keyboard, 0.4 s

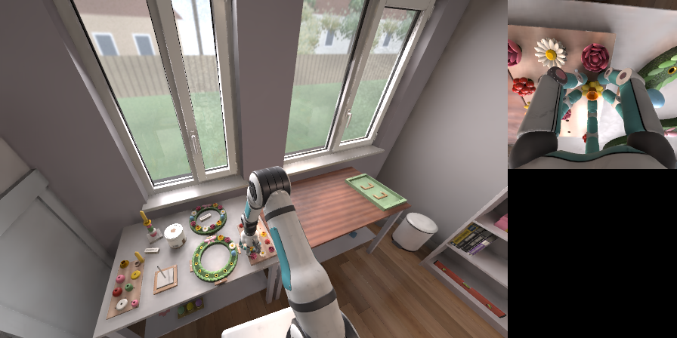R -20 926 534, 0 100 0, -88 0 48, 37, tips 0 -27 146, 26 -8 146, 15 21 146, -16 22 146, -26 -9 146. Camera 965, 0 58 82, 100 0 0

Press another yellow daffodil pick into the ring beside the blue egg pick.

> r4 s1 x19 thumb 0 1 0 index -3 1 -1 middle -2 -3 -1 ring 3 -5 -1 little 5 2 -1
